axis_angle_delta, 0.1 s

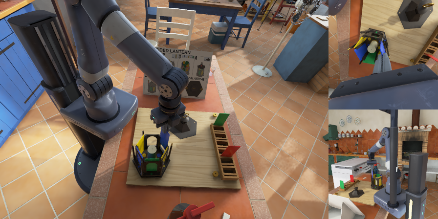R 411 -28 245, 0 0 -100, 51 86 0, 2. Base. Camera 521 -353 748, -24 61 -75, 89 45 8

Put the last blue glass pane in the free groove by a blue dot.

position: 0.0 0.0 -4.0; rotation: -0.62 -0.74 -0.25 0.1; gripper: 0.0
